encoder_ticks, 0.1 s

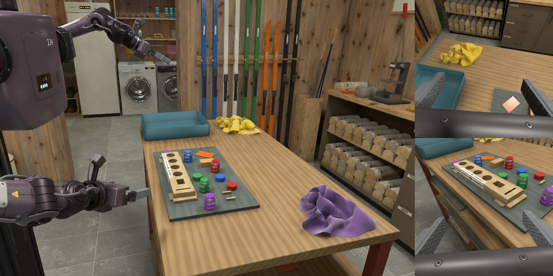R joints 1 74 -58 127 1 7 -147, 327 -79 992, 39 84 -38, 91 -41 3, 110. L joints 94 127 -68 142 -59 -17 -58, 392 480 1293, 80 33 -51, 36 -93 -4, 110. Torso joints 857. Base. Camera 505 -785 1414, 6 93 -36, 100 -6 1
2057,2895,1389,3494,2054,2131,373,110,3113,3497,1277,3662,1374,1850,1384,110,857,0,0,2048

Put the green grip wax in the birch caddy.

2058,2894,1389,3494,2053,2131,373,110,3114,3498,1277,3661,1374,1850,1384,110,857,0,0,2048
